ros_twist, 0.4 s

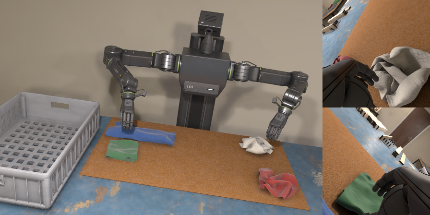R 533 -320 94, 14 3 -99, 97 21 14, 41, tips 12 13 105, 18 66 105, 3 66 105, -11 66 102, -23 68 92. L 400 363 82, -11 8 -99, -78 61 14, 55, tips 12 -5 105, 17 -73 105, 4 -73 105, -11 -74 102, -23 -75 92. Base. Camera 1856 -92 807, -91 -6 -41, -11 99 10

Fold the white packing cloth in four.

right_twist: {linear: {x: 0.000, y: 0.000, z: 0.000}, angular: {x: 0.00, y: 0.00, z: 0.00}}
right_gripper: {position: 0.041}
right_thumb: {thumb_x: 0.000, thumb_y: 0.000, thumb_z: 0.000}
right_index: {index_x: 0.000, index_y: 0.000, index_z: 0.000}
right_middle: {middle_x: 0.000, middle_y: 0.000, middle_z: 0.000}
right_ring: {ring_x: 0.000, ring_y: 0.000, ring_z: 0.000}
right_little: {little_x: 0.000, little_y: 0.000, little_z: 0.000}
left_twist: {linear: {x: -0.003, y: 0.007, z: -0.023}, angular: {x: -0.07, y: -0.06, z: -0.24}}
left_gripper: {position: 0.042}
left_thumb: {thumb_x: 0.000, thumb_y: -0.021, thumb_z: 0.000}
left_index: {index_x: 0.000, index_y: 0.013, index_z: 0.000}
left_middle: {middle_x: -0.001, middle_y: 0.014, middle_z: 0.000}
left_ring: {ring_x: 0.000, ring_y: 0.017, ring_z: 0.000}
left_little: {little_x: 0.000, little_y: 0.011, little_z: 0.000}
cmd_vel: {linear: {x: 0.000, y: 0.000}, angular: {z: 0.000}}
